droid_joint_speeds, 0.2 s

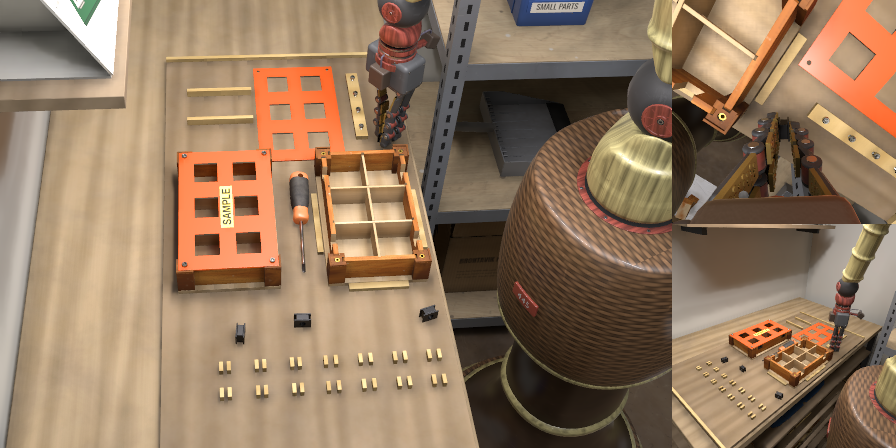R joints 60 9 38 109 1 24 -76, 249 -381 51, 0 0 -100, 26 -97 0, 12. Torso joints 298. Base. Camera 978 623 1208, -35 -55 -75, -87 48 5

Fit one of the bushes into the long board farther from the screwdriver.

[0.00, -0.24, -0.15, 0.10, -0.01, 0.29, 0.01, 1.00, 0.000, 0.000, 0.000, 0.00]
